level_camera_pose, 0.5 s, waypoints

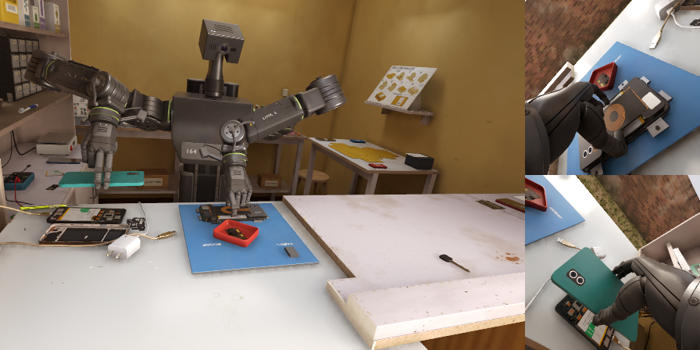R -318 272 699, -7 100 -3, 30 -1 -95, 72, tips 12 -2 105, 20 82 105, 5 82 106, -9 36 47, -19 35 43. L -40 362 779, 0 100 0, -28 0 96, 33, tips 13 -9 91, 13 -70 92, 5 -38 54, -8 -36 47, -19 -35 44. Base. Camera 375, 4 31 95, 99 -12 0
R420568425493600497530499405072t500500500i500500500m500500500r500500500l500500500 L490591445500600500472500596033t500500500i500500500m500500500r500500500l500500500 B500500500

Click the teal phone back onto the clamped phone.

R422568425492600497530499405057t501535498i499481501m500483499l501499500 L494582446500600500472500596050t500514512i499485513m500500504r500502504l501502503
